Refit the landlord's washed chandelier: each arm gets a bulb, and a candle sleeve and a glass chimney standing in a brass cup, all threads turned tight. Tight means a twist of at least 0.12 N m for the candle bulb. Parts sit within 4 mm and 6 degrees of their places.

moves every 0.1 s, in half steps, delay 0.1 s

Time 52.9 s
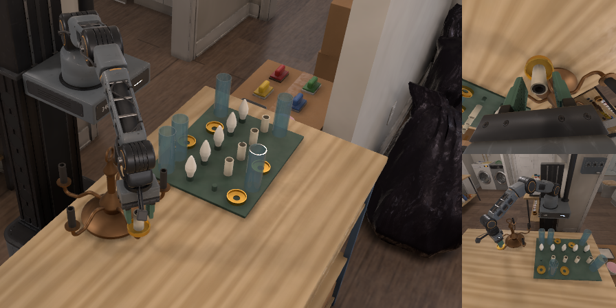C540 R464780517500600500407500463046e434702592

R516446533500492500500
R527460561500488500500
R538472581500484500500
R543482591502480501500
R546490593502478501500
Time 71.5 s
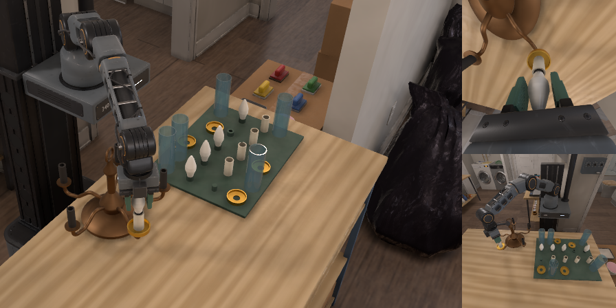C540 R464773517500600500598500521040e434701593

hold
hold
hold
R500500500500506500500
R500500500500544500500
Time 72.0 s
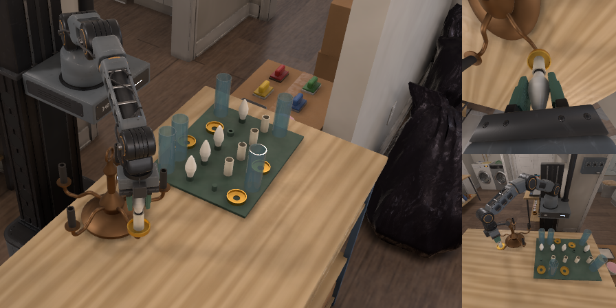C540 R464773517500600500598500520032e434701593

R500500500500584500500
R500500500500600500500
R500500500500602500500
R500500500500602500500
R500500500500602500500
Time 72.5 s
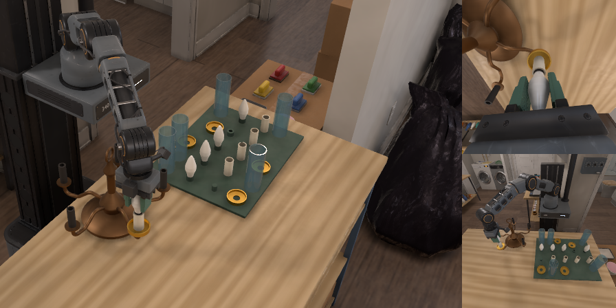C540 R464773517500600500587500450032e434701593

R500500500500602500500
R501500498500602500500
R501500498498602499500
R501500498498602499500
R501500498500604500500
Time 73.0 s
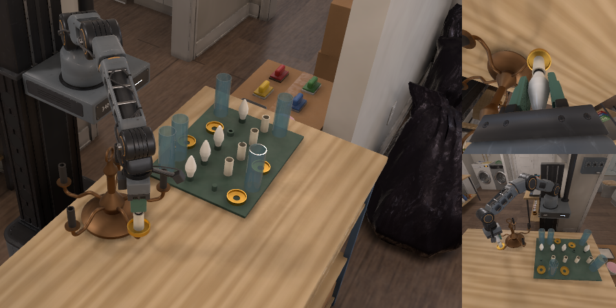C540 R464773517500600500497500400032e434700593

R501500498500604500500
R501500498498602499500
R501500498498602499500
R501500498500602500500
R501500498500602500500
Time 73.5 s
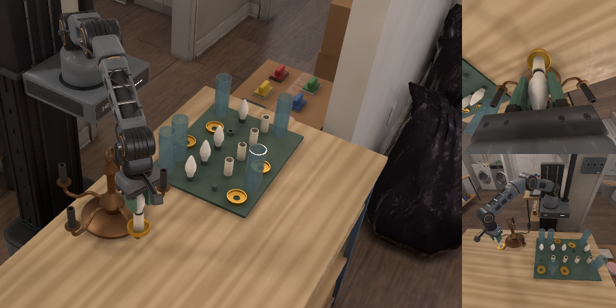C540 R464773517500600500420500440032e434700593

R501500498500602500500
R501500498500604500500
R500500497498604499500
R500500497498602499500
R500500497500602500500
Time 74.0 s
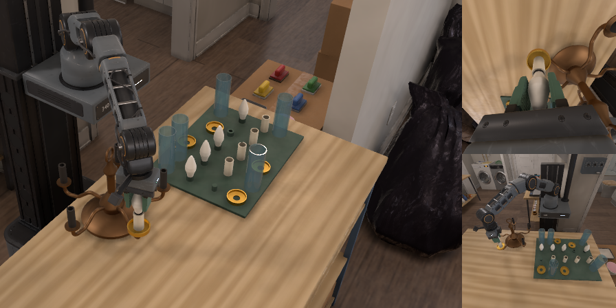C540 R464773517500600500410500543032e434701593

R500500497500602500500
R500500497498602499500
R500500497498604499500
R498500499500604500500
R498500499500602500500
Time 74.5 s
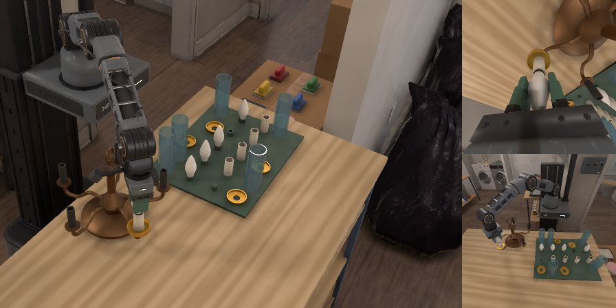C540 R464773517500600500487500599032e434701593

R498500499498602499500
R500500500498602499500
R500500500500602500500
R500500500500596500500
R500500500500560500500
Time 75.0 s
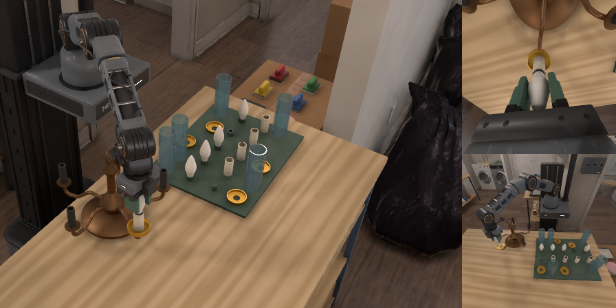C540 R464773517500600500575500566032e434701593

hold
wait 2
R500500500500500500510
R500500500500500500508
hold
hold
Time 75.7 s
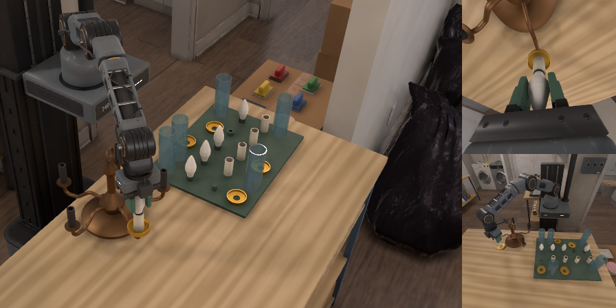C540 R464773517500600500585500552033e434701593

hold
hold
R500500500500476500500
R500500500500434500500
R500500500500406500500
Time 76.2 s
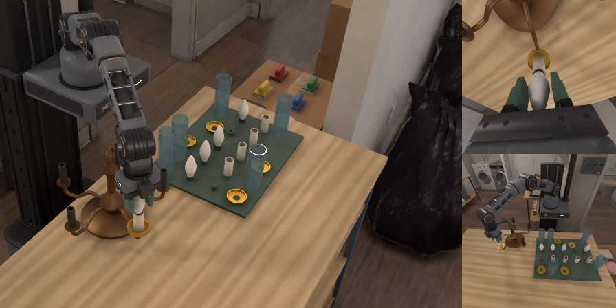C540 R464773517500600500581500559040e434701593

R500500500500398500500
R500500500500398500500
R500500500500398500500
R500500500500398500500
R500500500500398500500
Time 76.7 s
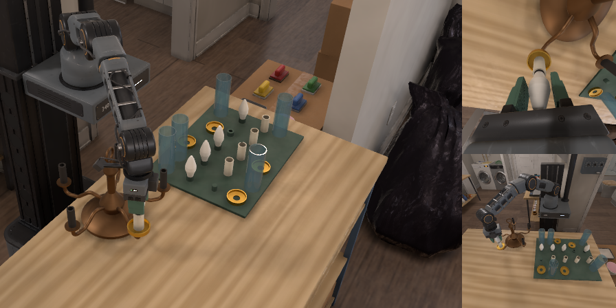C540 R464774517500600500489500599040e434701592

R500500500500398500500
R500500500500398500500
R500500500500398500500
R500500500500398500500
R500500500500398500500
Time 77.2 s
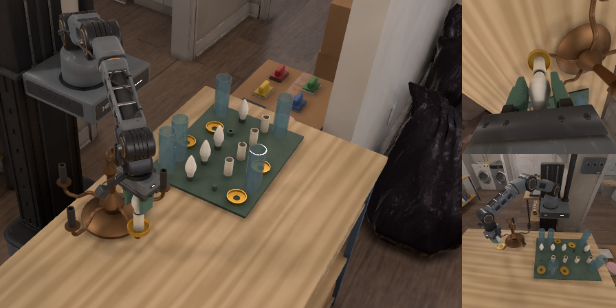C540 R464774517500600500416500554040e434701592

R500500500500396500500
R500500500500396500500
R500500500500398500500
R500500500499398502500
R500500500497398500500
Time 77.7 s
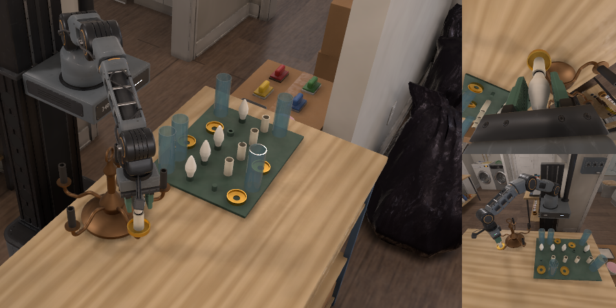C540 R464774517500600501413500451040e434701592

R500498500500398500500
R499498502500398500500
R500500500500398500500
R500500500500398500500
R500500500500398500500
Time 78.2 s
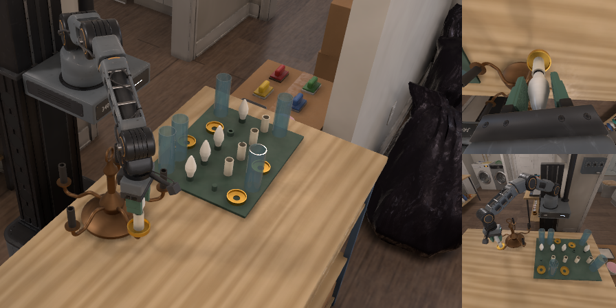C540 R464773517500600500493500400040e434701592

R500500500499398502500
R500500500499396502500
R500500500500396500500
R500500500500398500500
R500500500500398500500
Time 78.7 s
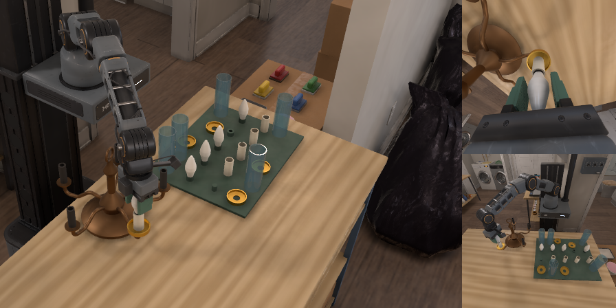C540 R464774517500600500580500440040e434701592

R502500501500398500500
R500500500500398500500
R500500500500422500500
R500500500500464500500
hold
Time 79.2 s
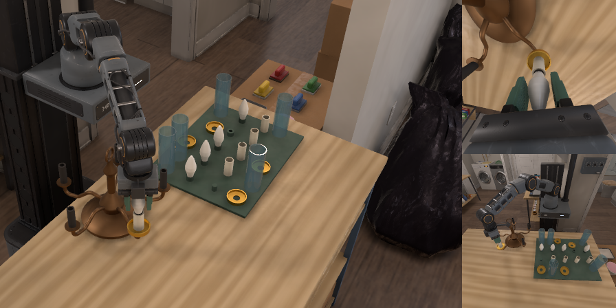C540 R464774517500600500599500517040e434701592

hold
R500500500500500500488
hold
hold
hold
hold
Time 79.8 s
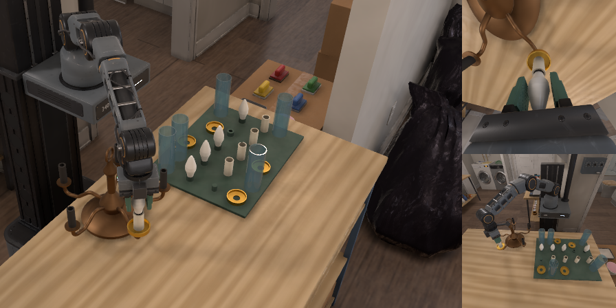C540 R464774517500600500598500521033e434701592

hold
R500500500500508500500
R500500500500544500500
R500500500500582500500
R500500500500600500500
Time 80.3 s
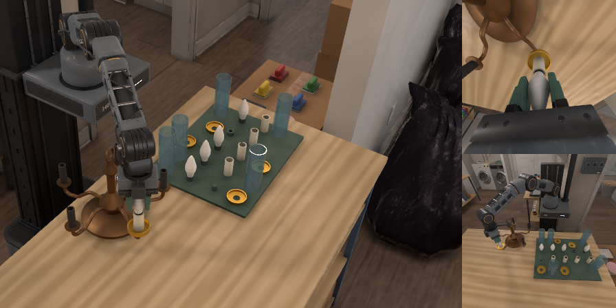C540 R464774517500600500600500498032e434701592

R500500500500602500500
R500500500500602500500
R500500500500602500500
R500500500500602500500
R503500500500602500500
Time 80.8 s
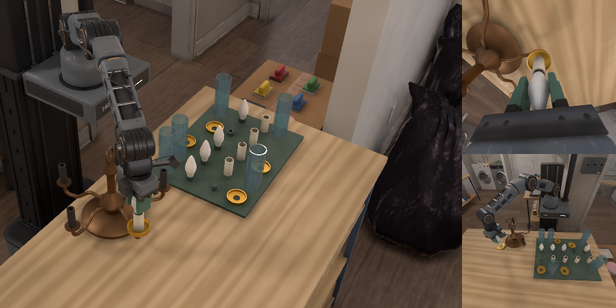C540 R464774517500600500561500421032e434701593

R503500500500602500500
R501500498500604500500
R501500498500604500500
R501500498500602500500
R501500498500602500500
